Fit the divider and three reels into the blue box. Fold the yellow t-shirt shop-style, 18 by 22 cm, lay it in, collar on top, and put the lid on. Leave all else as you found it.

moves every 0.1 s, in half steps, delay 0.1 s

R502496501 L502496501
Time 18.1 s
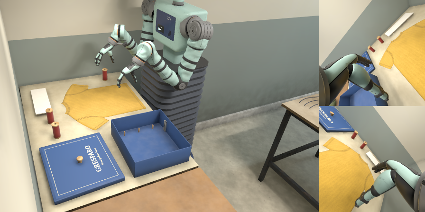C533 R432671623500600500417500444080t513490603i518589604m503590605e487675676 L471669564500600500583500556081t513510603i518411604m503410605e542675590

B500505498
B501517493
L505498497 B503531487
R510496488 B504543482
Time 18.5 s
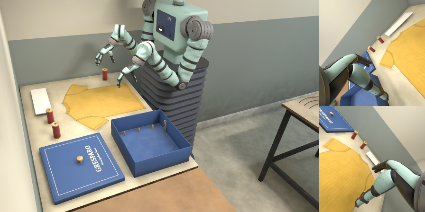C533 R434671621501600500416500446080t513490603i518589604m503590605e489675674 L471669563501600499584500555081t513510603i518411604m503410605e543675587

B505551480
B505552479
B505547481
B504536485
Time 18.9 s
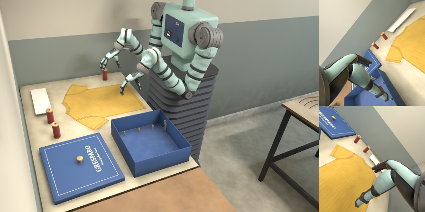C533 R444670605500600501413500451080t513490603i518589604m503590605e501675657 L478669544500600501587500550081t513510603i518411604m503410605e550675567

B502522491
hold
hold
hold
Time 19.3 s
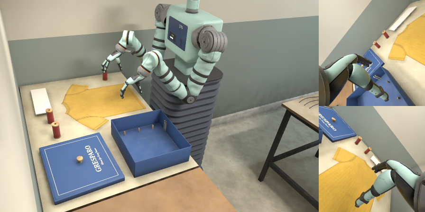C533 R446670601500600501412500453080t513490603i518589604m503590605e506675649 L479669539500600500588500548081t513510603i518411604m503410605e552675558

hold
hold
hold
hold
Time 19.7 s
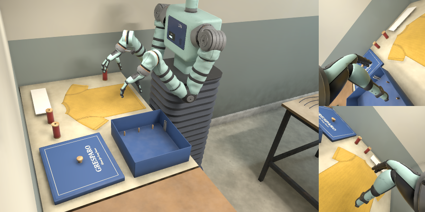C533 R446671601500600500412500453080t513490603i518589604m503590605e506675649 L479669539500600500588500548081t513510603i518411604m503410605e552675558

hold
hold
R495496503505488504500t500502500i500499500m500499500e475500513 L501496496
R490494499512476508500t500507502i500496501m500498500e450498526 L500496487e500498479
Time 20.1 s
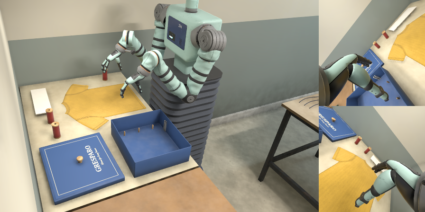C533 R446671601500600501413500452080t513490603i518589604m503590605e506675649 L479669539500600500588500548081t513510603i518411604m503410605e552675558

R486492498516472509500t500504501i500497501m500497500e442494530 L499496483e501498469
R484492497517470507500t500501501m500497500e438490531 L500494481e501498469
R484492499515470507500e437488533 L500496479e501498471
R484492499514472509500t500501500i500498500m500498500e437484535 L500496479e501496471
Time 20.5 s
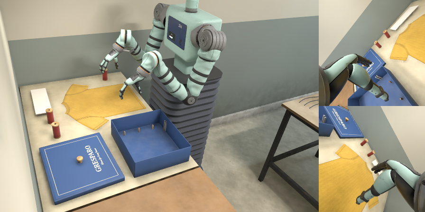C533 R443670601493599511423502436080t513494605i518586605m503587605e494674656 L479669536500600500588500548081t513510603i518411604m503410605e552675552

R481492500514472509500t500504501i500498501m500499500e437480533 L500494479e501496469
R481492500515472507500t500502500i500499500m500498500e446480525 L498492479e502494467
R479492500515472507500t500503500i500498500e457480516 L499494475e502494467
R477490499514470509500t500509501i500494501m500496500 L500494473e505492464
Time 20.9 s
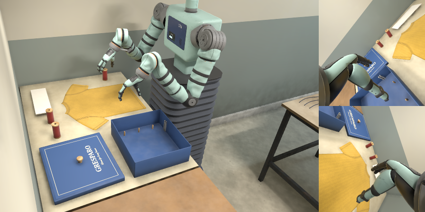C533 R438669601484596520439506421076t513496605i518584606m503585605e481670662 L478668531500600500588500548081t513510603i518411604m503410605e552674545

R477490499514470509500t500499500i500499500m500499500 L500494473e505490456
R477490499514472509500t500506500i500497500m500497500 L498496472e509488450
R475490501514472509500t500498499i500501499 L498496472e506490460
R473490500515472507500t500501500i499500500 L499492470
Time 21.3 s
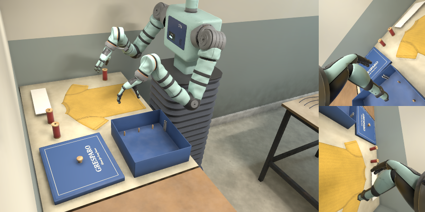C533 R432667601472592526458513410069t513500605i518580606m503582605e472666665 L477668525500600500588500548081t513510603i518411604m503410605e553672536

R473490500515472507500t500511500i500492501m500494500 L499494468
R472490502514472509500t500499500i500499500m500499500 L499494468
R472490502514472509500t500505500i500497500m500498500 L499492468
R471488499514472509500t500496499i500504499m500499500 L497492468
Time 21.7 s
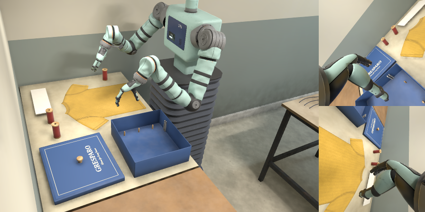C533 R424665601459586530480523405060t513505605i517577606m504578605e465661667 L477667516500600500588499548081t513510603i518411604m503410605e554670531

R471490499514472509500t500496499m500499500 L498494466
R470490501514470509500t500505500i500496500m500496500 L499494464
R468488503514470509500t500500499i500499500m500498500 L498494466
R468488501514472509500t500502500i500497500m500497500 L498494466
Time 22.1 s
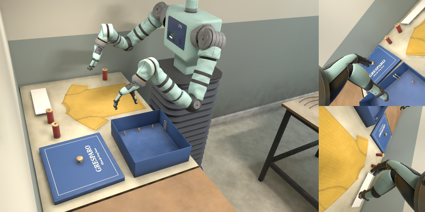C533 R416663601447580529500534406058t513505605i517576606m504576605e459655668 L476666508500600500588499548081t513510603i518411604m503410605e553668526

R468488501516472509500t500501500i500500499 L499492464
R470490503516472509500t500508500i500495500m500496500 L499492464
R470490503514472509500t500501500i500498500m500498500 L498494466
R468488501514472509500t500503500i500497500m500498500 L498494466
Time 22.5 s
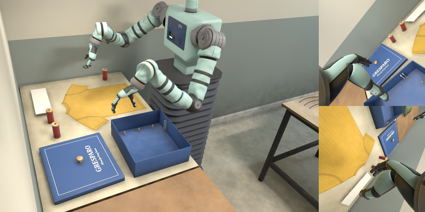C533 R409661601436573525517545413051t513509605i517573605m504573605e454650669 L475665500500600500588499548081t513510603i518411604m503410605e553665522

R468488503514472509500t500509499i500493500m500495500 L499492464
R468490503514472509500t500500499i500497500m500498500 L499494464
R470490503514472509500t500503500i500498500m500498500 L498494466
R470488501514472509500t500497500m500499500 L498492466
